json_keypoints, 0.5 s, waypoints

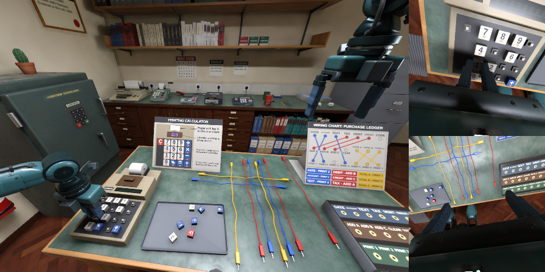R 463 -295 1197, 0 0 -100, 0 -100 0, 110. L 351 384 869, 1 0 -100, -4 -100 0, 19. Base. Camera 119 6 1318, 86 6 -51, 7 -100 0
{"right": {"points": [462.5, -295.2, 1317.3, 462.6, -230.1, 1197.3, 462.5, -360.1, 1197.2]}, "left": {"points": [350.4, 384.1, 989.0, 350.2, 364.5, 869.0, 351.9, 403.5, 869.0]}, "base": [0.0, 0.0, 0.000]}

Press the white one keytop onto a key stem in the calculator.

{"right": {"points": [462.4, -295.3, 1317.0, 462.6, -230.1, 1197.1, 462.4, -360.1, 1197.0]}, "left": {"points": [350.2, 384.0, 989.0, 349.7, 356.9, 869.0, 352.1, 410.9, 869.0]}}
